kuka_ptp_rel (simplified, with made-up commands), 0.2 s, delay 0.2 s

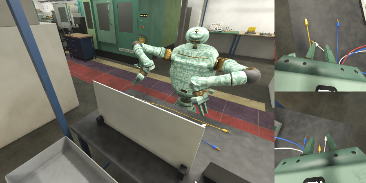R joints 127 48 -124 120 -147 114 -89, 489 -335 163, 31 -52 -79, -87 -50 -1, 40. L joints 111 35 -113 115 -148 124 -76, 470 244 113, 19 51 -84, 94 -35 0, 30. Torso joints 306. Base. Camera 1284 312 701, -68 -52 -52, -60 80 -1

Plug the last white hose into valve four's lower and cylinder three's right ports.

R: PTP_REL {A1 -3.12, A2 -1.12, A3 -0.79, A4 -1.65, A5 -1.46, A6 0.59, A7 4.31}
R: GRIP(31.8)
L: PTP_REL {A1 0.33, A2 -1.79, A3 -1.22, A4 -3.82, A5 2.77, A6 2.01, A7 3.93}
